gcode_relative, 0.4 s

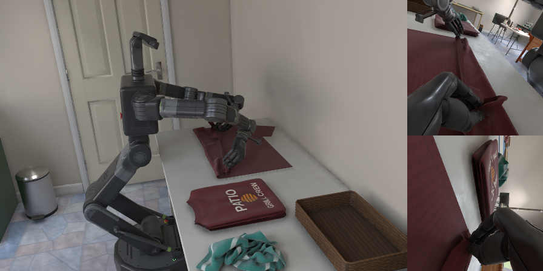R 386 -302 841, -70 0 -71, 0 -100 0, 0, tips 14 41 124, 19 53 126, 5 46 123, -12 47 122, -27 49 110. L 425 155 867, -82 -1 -57, -1 100 0, 2, tips 15 -35 125, 21 -52 126, 3 -52 126, -13 -48 122, -28 -49 110. Base. Camera 22 -1891 1667, 15 91 -38, 98 -18 -7

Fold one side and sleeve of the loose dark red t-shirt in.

T1 G91 G1 X-1.9 Y0.4 Z-3.3 A-0.2 B0.3 C0.2 S0.0
T2 G91 G1 X-9.0 Y0.0 Z-8.5 A0.0 B0.0 C0.0 S0.0
